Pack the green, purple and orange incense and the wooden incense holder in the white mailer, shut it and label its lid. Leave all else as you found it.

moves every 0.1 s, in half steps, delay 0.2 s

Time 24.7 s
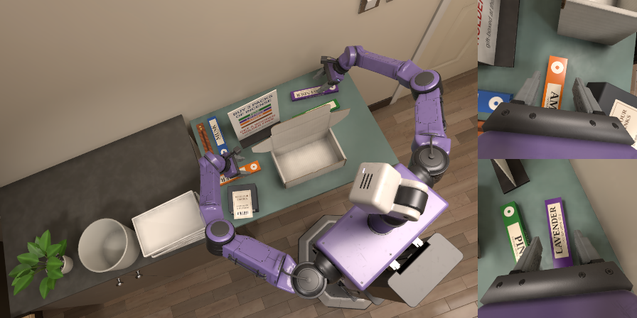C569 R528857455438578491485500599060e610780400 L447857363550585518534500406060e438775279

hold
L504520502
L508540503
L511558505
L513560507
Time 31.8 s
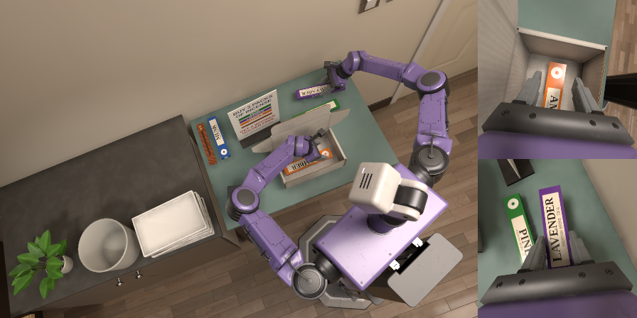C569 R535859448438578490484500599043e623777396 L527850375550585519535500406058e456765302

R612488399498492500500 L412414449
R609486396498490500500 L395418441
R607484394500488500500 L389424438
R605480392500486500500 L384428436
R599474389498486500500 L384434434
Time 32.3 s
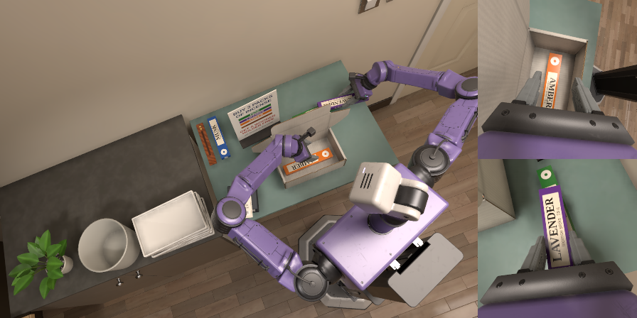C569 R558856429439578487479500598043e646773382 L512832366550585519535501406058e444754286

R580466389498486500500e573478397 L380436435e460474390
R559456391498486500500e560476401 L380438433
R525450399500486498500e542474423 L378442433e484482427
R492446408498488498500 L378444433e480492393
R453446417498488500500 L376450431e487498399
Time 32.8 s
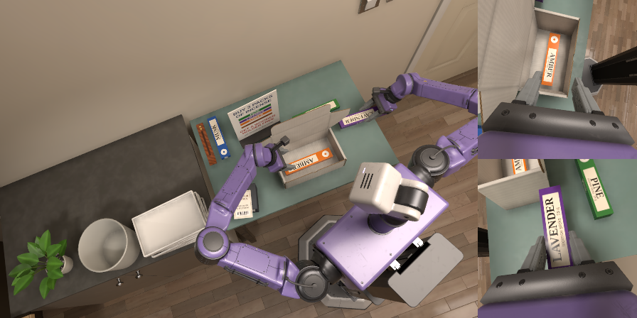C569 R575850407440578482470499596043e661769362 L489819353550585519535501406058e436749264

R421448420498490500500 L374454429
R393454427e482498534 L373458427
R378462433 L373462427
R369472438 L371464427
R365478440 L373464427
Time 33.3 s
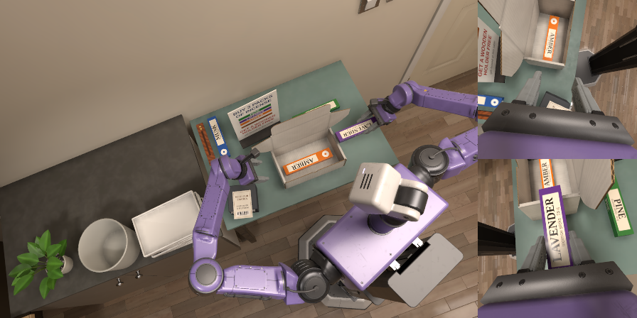C569 R563839391441578478464500593043e661768362 L465809339550585519535501406058e434749244

R363486442 L371462427
R363492444 L380462431
R361500445500502502500 L412472447
R363508446 L450486469
R372520450500504500500 L481496488
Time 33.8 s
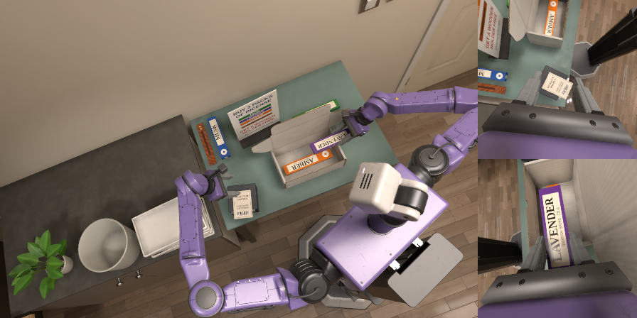C569 R536836379442578477464500593043e646772382 L440801325550584519535501406058e435750233

R389530456e383530571
R424526468
hold
hold
hold
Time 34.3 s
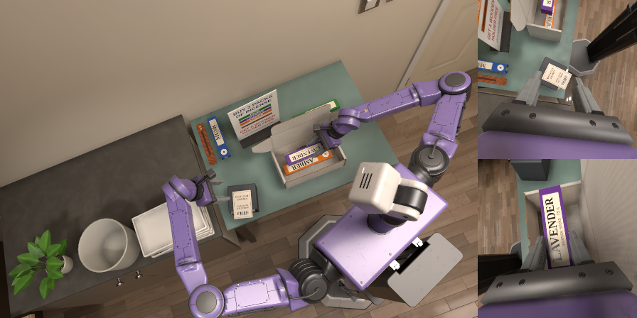C569 R514840369442578478465501594043e625777395 L436800323550585519535500406058e435750233

R500500500500500502500
hold
hold
hold
R500528500
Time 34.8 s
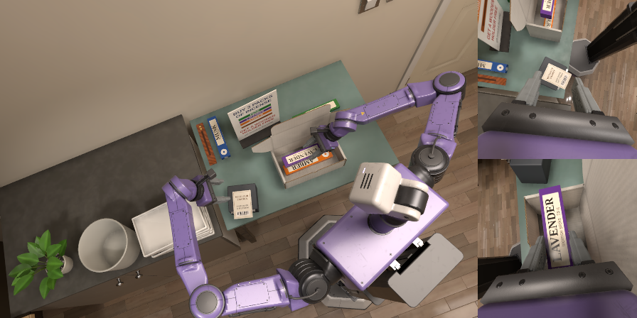C569 R513840369441578478465500594043e625777395 L436800323550585519535500406058e435750233

R500556502
R500582502
R500590502
R502588500
R502580498
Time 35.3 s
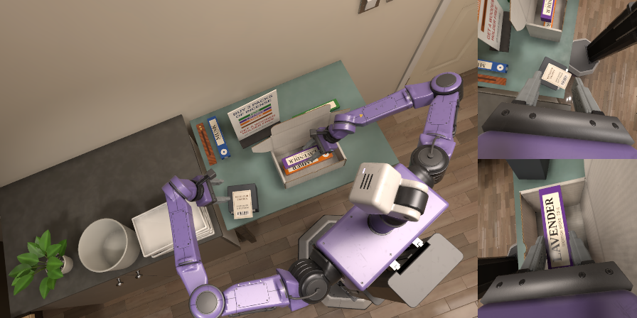C569 R512849369441578478465500594043e623780396 L436800323550585519535500406058e435750233

R502564500
R502548500
R502530500
R500514500500500500514
hold
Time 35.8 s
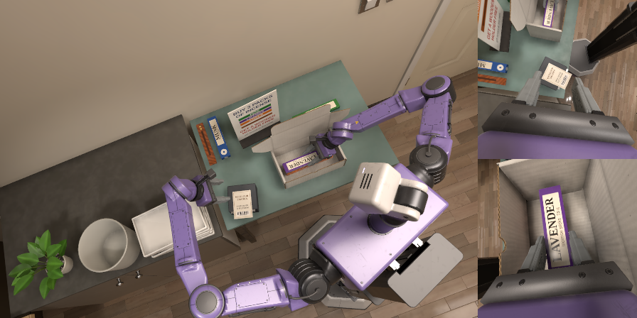C569 R513863369441578478465500594043e619785396 L436800323550585519535500406058e435750233

hold
hold
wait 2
R500472500
R500442500
R500418500
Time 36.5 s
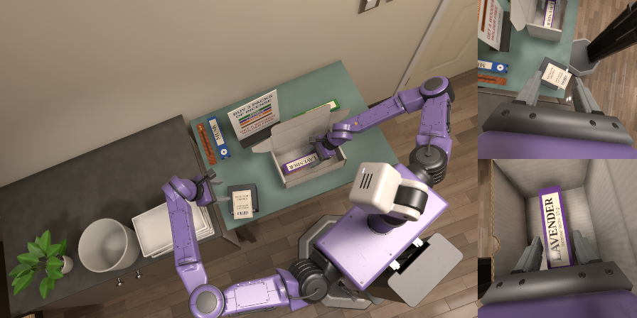C569 R513864369441578478465500594057e619785396 L436800323550585519535500406058e435750233

R502412498e528472495
R512422503
R529434511
R561450526
R593462538
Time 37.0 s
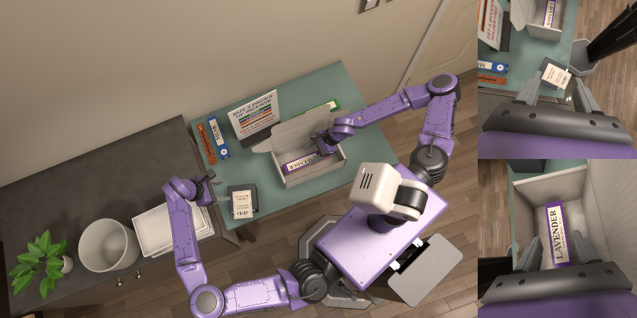C569 R513849370441578478466500594057e625779395 L436800323550585519535500406058e435750233

R618472546
R630478548
R634482550
R636484552
R637486554
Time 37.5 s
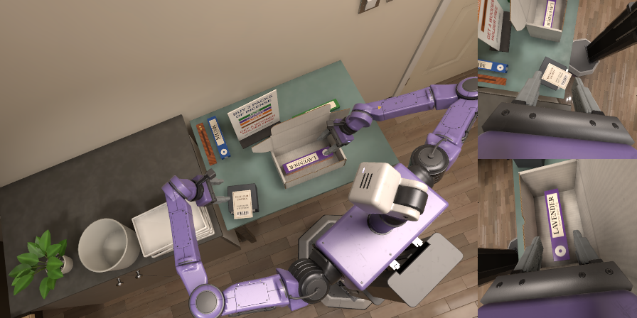C569 R533842378441578478466500594057e647772381 L436800323550585519535500406058e435750233

R635486560
R627486573e547480416
R614486588e530486444
R594484608e510492481
R575484617
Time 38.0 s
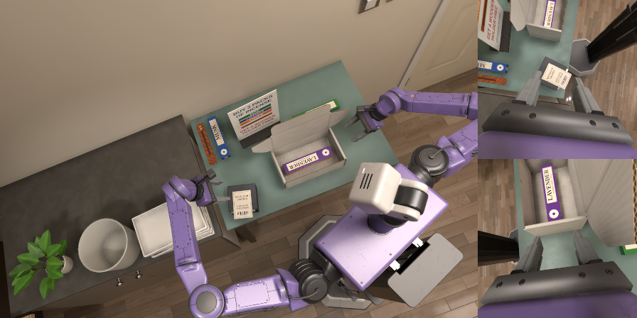C569 R560839390441577478466500594057e661768362 L436800322550585519535500406058e435750233

R548488591
hold
hold
hold
hold
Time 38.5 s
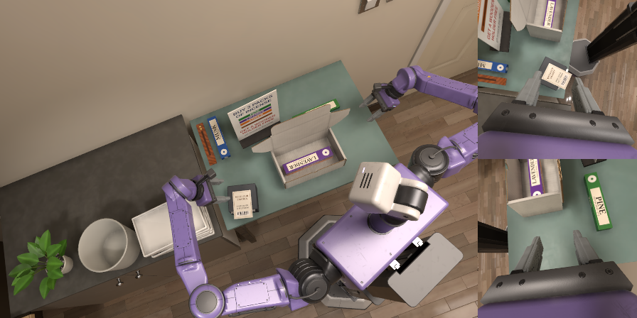C569 R571837407441577478465500594057e661768363 L436800323550585519535500406058e435750233

hold
B500500496
B500500484
B500500466
R504500500 L502500502 B500500448
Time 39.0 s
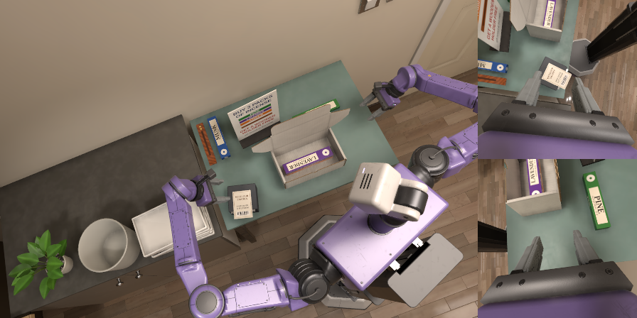C569 R572836407441578478466500594057e662768362 L436800323550585518534500406058e435750235

R506500501 B500500436
B500500431
L502498502 B500500431
B500500437
B500500447
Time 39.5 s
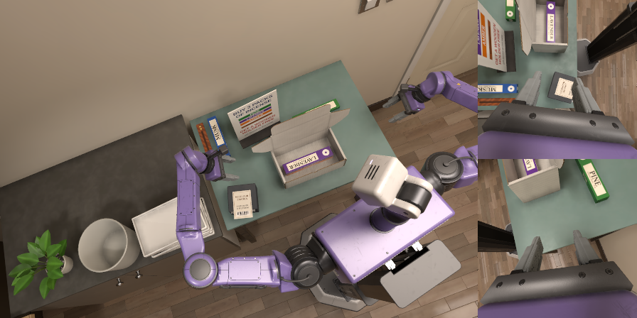C569 R599837403438578491486500599057e678768337 L449800348553585508515500401058e429750263

B500500463
B500500481
R496500500 L496500498 B506500495
B517500501
L494502501 B525500501
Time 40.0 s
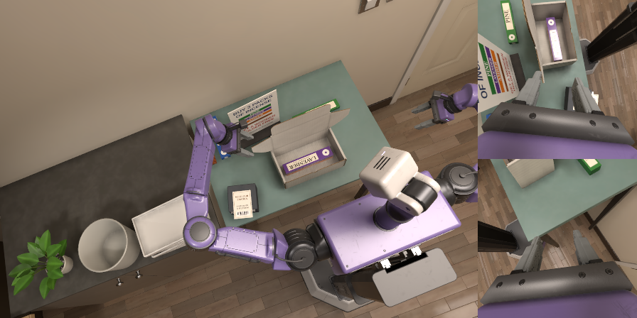C569 R617837396437577500500500600057e684768324 L461800363553585500501500400058e428750280

L495506509 B523500501
hold
hold
hold
hold
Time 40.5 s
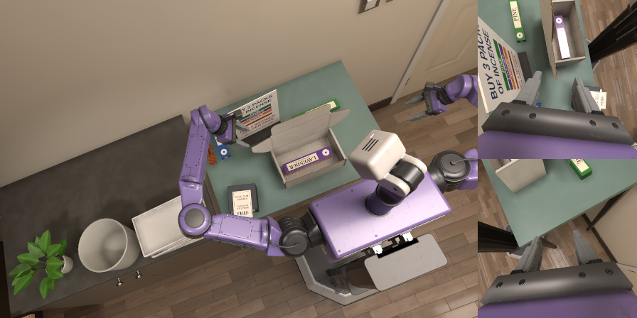C569 R612837406437578499499501600057e681768332 L456801373553585500501499400058e425750287

hold
hold
hold
hold
hold
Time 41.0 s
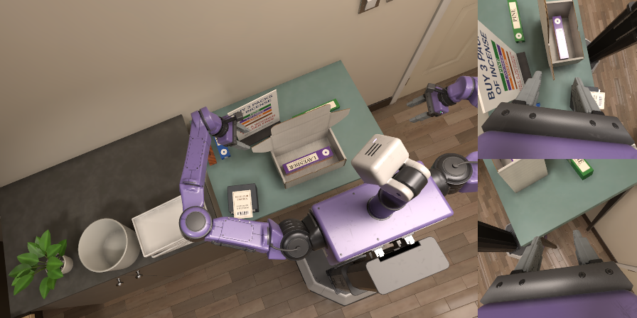C569 R613837404437578499500500600057e681768332 L456800371553585500501500400058e425750286

R459504509500494500503 L488512501500484502491
R412512526500486498500 L475528509498470504500
R374518540500482498500 L461542514497458506500
R362518543502482496500 L457544515497452508500
R360518541502484496500 L455544513497450508500
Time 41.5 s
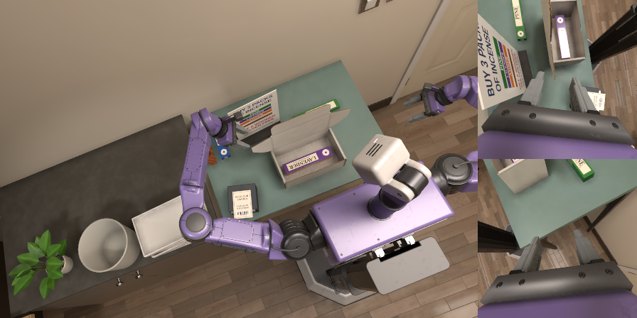C569 R606838406437578497495500600060e679770341 L455802371552585505510500401049e425751284

R361518539502484498500 L457542511497450510500
R361520539500484500500 L457542513495452509500
R362522541500482500500 L455542515495452509500
R360522541500482500500 L455544515493452509500
R360524541502482502500e396528602 L455544515493452509500
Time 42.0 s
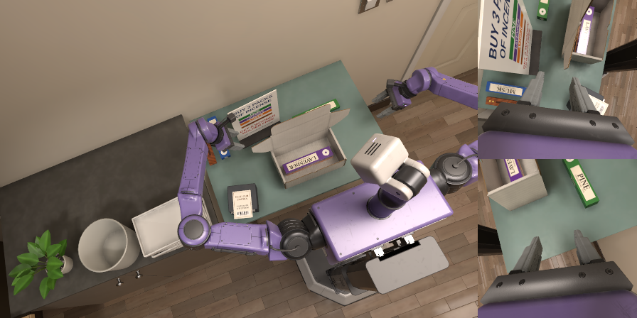C569 R578842414439579489483501599060e667773367 L446811374542589519543499410049e424755280

R361526539502484502500 L457544513493450509500
R364530541502484504500 L459544512495450509500
R364534541500486504500 L461544514495450509500
R366540541500486502500 L462544516495452507500
R375550536500488502500 L460544516493452507500
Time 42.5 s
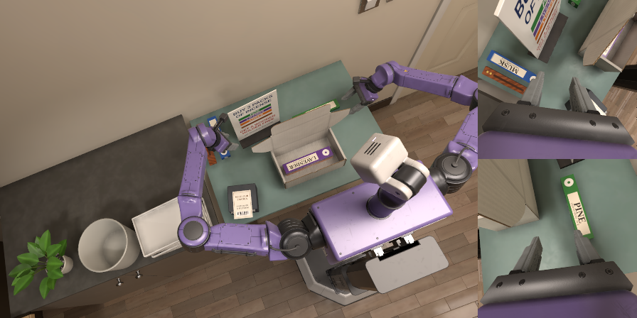C569 R550847422441578482471500596060e644779385 L437820377529592527571498429049e423756279

R392556528502490502500 L460546516493452507500
R428542518 L460548516493452507500
R463524508 L460548516495450507500
L460548516494450505500
L458550517494450505500
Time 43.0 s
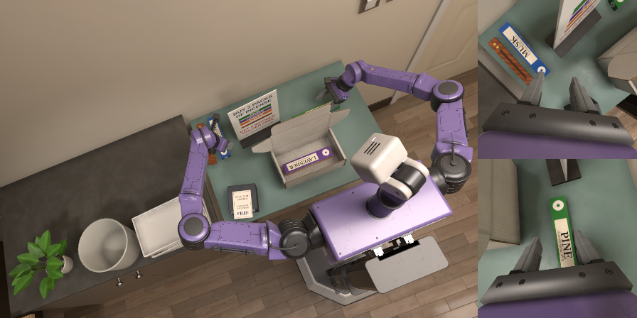C569 R528856428442578477464500593060e623785392 L429829380516594529590499457049e423757283

L452552517494450503500
L448556518492452503500
L444560518492452503500
L440562521494452503500
L438566521494450501500
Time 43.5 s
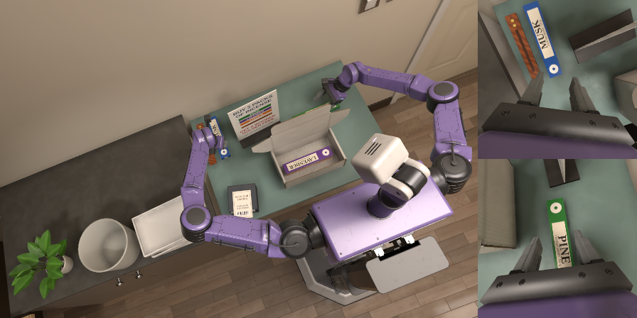C569 R528856428441578478464499593060e623786392 L420840383504596528599499490049e424758291

L434570521494450501500
R500500500 L434580523494450499500
L438584523496454500500
L458566517498468500500
L477538511
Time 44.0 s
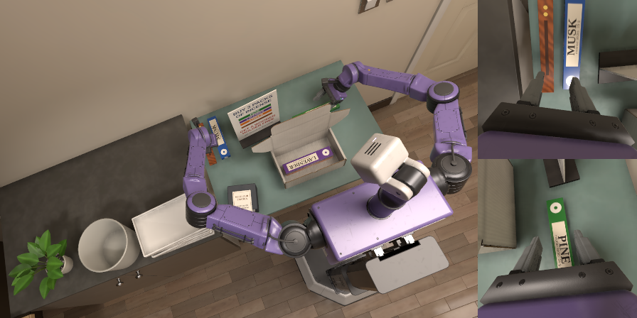C569 R528856428441578478464499593060e623786392 L407854388495597523597499524049e427764303

L492512505500494500500
hold
hold
hold
R496522502
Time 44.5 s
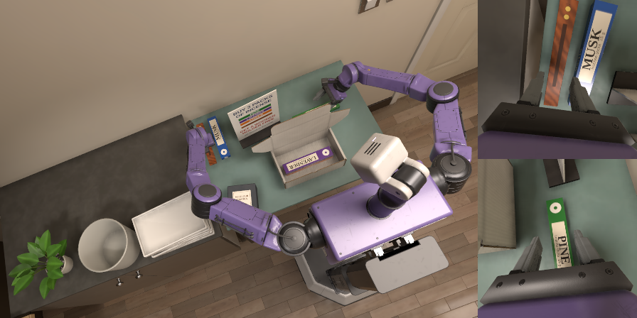C569 R528856428441578478464499593060e623786392 L403860389493597521594500535049e428767307

R490544503498500500500
R488560499
R486562498
R489556495
R491544495
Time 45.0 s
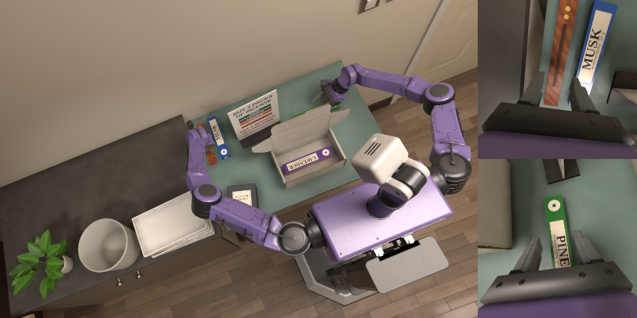C569 R527863428441578477464500593060e619790391 L403860390492597521594500534049e428767307

R496528498
R496514498
hold
hold
hold
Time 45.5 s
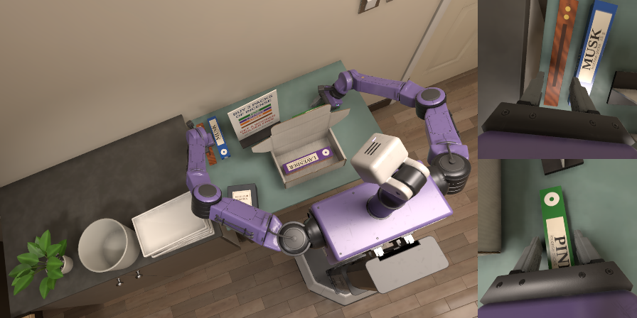C569 R525870428441577477464500593060e616793391 L403860389492597521594500534049e428767307

R502500500500500500481
hold
hold
R500500500
hold
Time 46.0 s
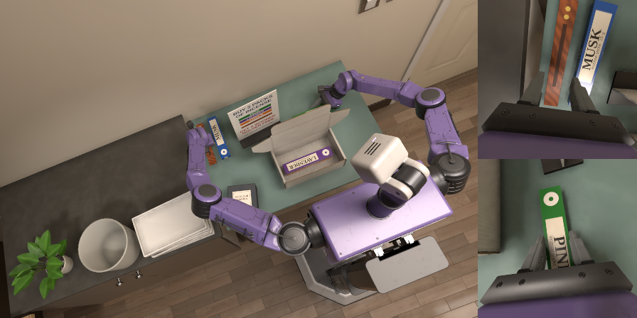C569 R525870428441577477464500593043e616793391 L403860389492597521594500534049e428767307

hold
R500474500
R500446500
R500408498
R499382494
R499362490
R496354486
R494352481
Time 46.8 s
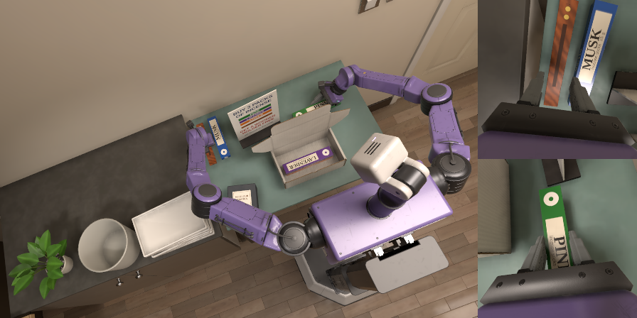C569 R525856427441578477464500593043e622784392 L403861390492597521594500534049e428767307

R493350477
R493352471
R490352467
R488354461
R485356455500500500500
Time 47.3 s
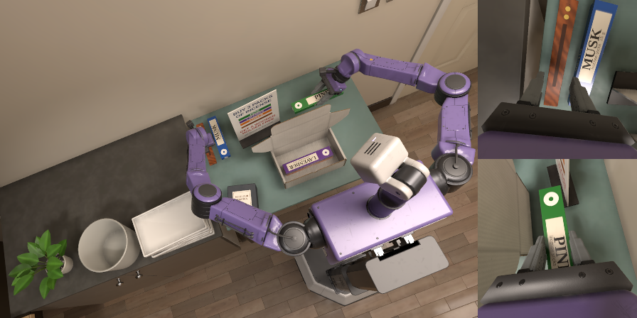C569 R524826423441578477464500593043e628771392 L403861390493597521594500534049e428767307

R484360447
R481364438
R478374424
R476386410
R474410394498502500500
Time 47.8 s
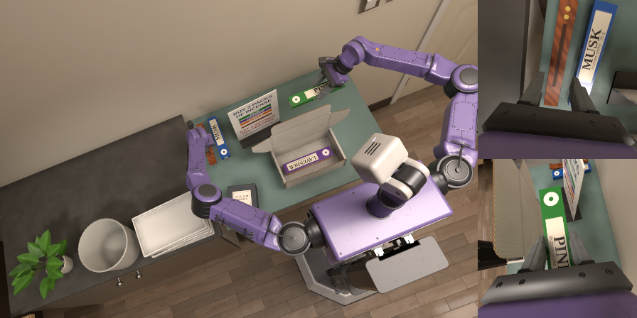C569 R521798413441578478465500593043e630759391 L403861390492597521594500534049e428767307

R475436382
R478474374
R482506369500500500500
R486544375
R491572384
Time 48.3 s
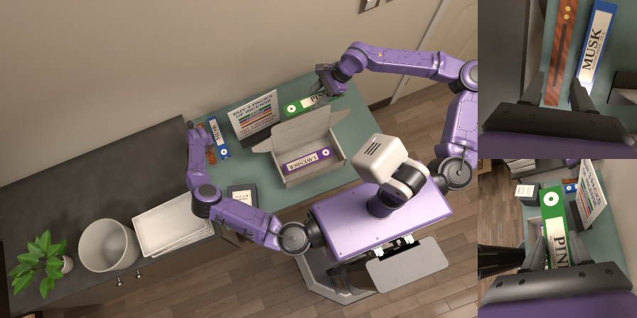C569 R516784391441578478466500594043e631753390 L403861389492597521594500534049e428767307

R494602404
R496622426
R495636450 L500500500
R495644468
R494648485
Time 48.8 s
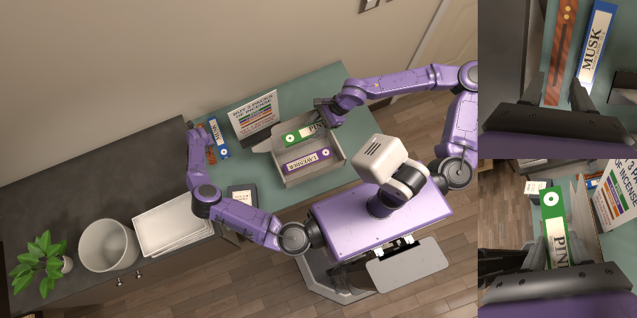C569 R514801371441578478466500594043e630757391 L403860389492597521594500534049e428767307

R493648495
R494650503
R496642504
R498604504
R500558502
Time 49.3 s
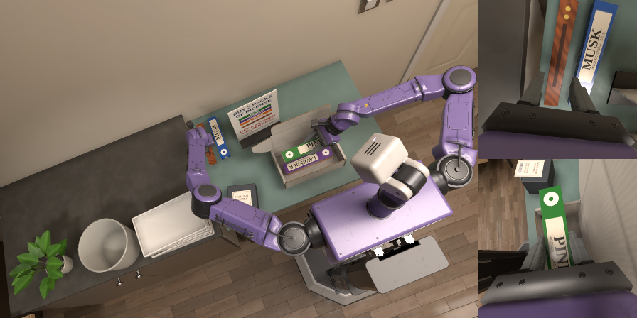C569 R512831369441578478465500594043e625769393 L403861389492597521594500534049e428767307

hold
hold
hold
hold
hold
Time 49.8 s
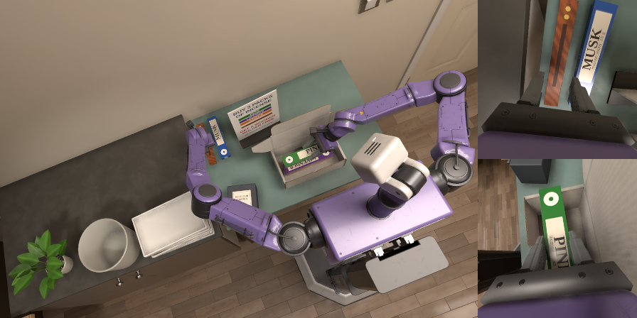C569 R512841369441578478465500594043e624773393 L403860389492597521594500534049e428767307

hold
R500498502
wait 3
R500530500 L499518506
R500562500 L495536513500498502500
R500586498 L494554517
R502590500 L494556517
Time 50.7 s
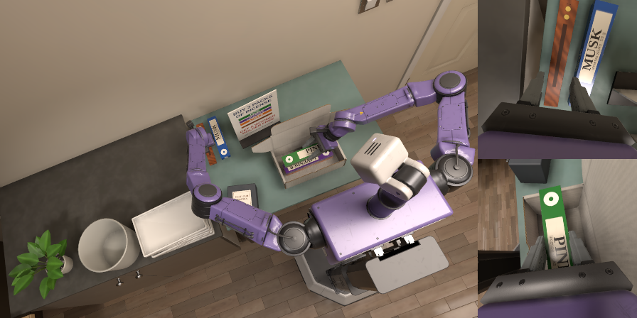C569 R512844369441578478465500594043e623774393 L402863390492597521594500534049e429769308

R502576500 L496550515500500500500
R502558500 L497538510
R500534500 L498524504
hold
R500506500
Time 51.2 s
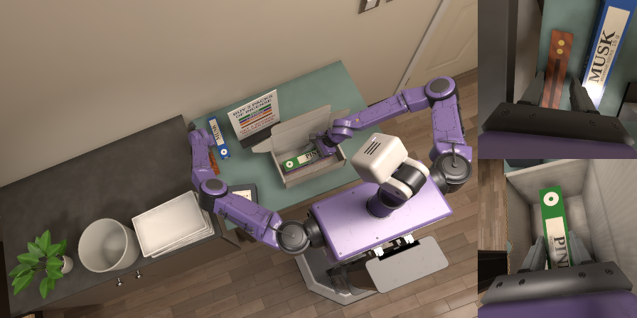C569 R512858369441578478465500594043e620781393 L401872393492597521594500535049e432776314

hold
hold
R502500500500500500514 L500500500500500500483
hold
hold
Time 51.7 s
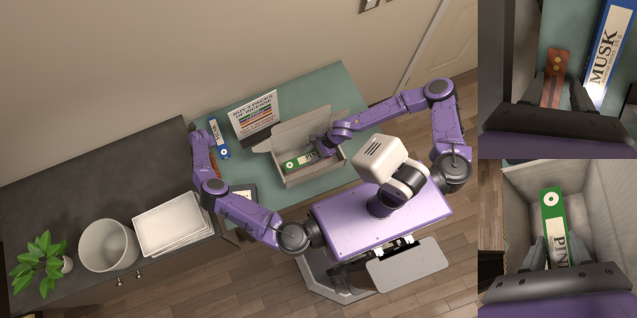C569 R512859369441578478465500594054e620782393 L401872393492597521594500535035e432776314

hold
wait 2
R500472500 L500476500
R500446500 L502450500
R500420502e520464502 L510418495500508500500
R506410501e526462499 L523398485500518500500
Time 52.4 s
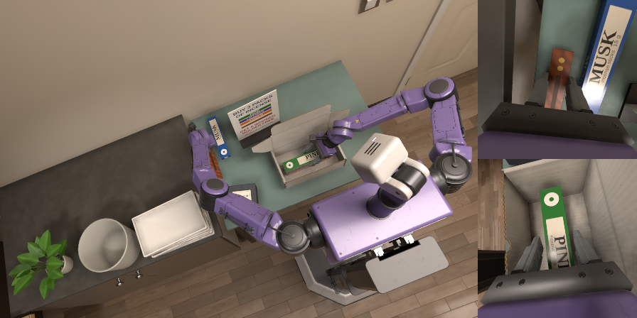C569 R512856370441578478465500594057e621780393 L401870393492597521594500535035e432775313

R519402508 L542386475498530500500
R538400516500500502483 L559382465498536500500
R561402528 L574386458498542498500
R580404536498500502500 L585390452498544498500
R593410542 L593394448498544498500
